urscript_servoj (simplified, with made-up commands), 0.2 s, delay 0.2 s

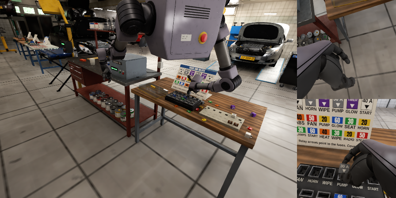R joints -27 21 98 -22 -46 118, 349 -458 104, 49 16 -85, 18 -98 -9, 11, tips 15 28 124, 22 64 126, 5 45 63, -12 43 56, -28 40 51. L joints 55 -1 32 6 -90 -46, 598 259 217, -46 34 -82, -51 65 56, 24, tips 15 -20 124, 23 -73 125, 5 -44 74, -11 -40 66, -27 -38 59. Torso joints 664. Base. Camera -567 431 631, 80 -40 -46, -43 -90 4
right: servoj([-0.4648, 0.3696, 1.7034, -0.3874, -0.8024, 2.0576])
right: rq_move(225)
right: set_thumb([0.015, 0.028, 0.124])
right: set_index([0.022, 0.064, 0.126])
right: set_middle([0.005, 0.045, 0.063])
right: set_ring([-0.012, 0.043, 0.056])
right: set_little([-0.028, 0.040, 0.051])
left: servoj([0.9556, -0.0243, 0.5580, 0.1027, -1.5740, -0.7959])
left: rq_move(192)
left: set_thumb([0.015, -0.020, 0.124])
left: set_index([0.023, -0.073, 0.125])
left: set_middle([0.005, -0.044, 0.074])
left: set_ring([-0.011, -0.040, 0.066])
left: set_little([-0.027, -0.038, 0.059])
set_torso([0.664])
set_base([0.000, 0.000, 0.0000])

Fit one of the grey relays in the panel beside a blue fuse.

right: servoj([-0.4561, 0.3602, 1.6737, -0.3991, -0.7764, 2.0551])
right: rq_move(255)
right: set_thumb([0.020, 0.051, 0.117])
right: set_index([0.020, 0.041, 0.116])
right: set_little([-0.027, 0.040, 0.051])
left: set_thumb([0.014, -0.019, 0.124])
left: set_middle([0.005, -0.044, 0.075])
left: set_ring([-0.011, -0.040, 0.067])
set_base([0.000, 0.000, -0.0004])
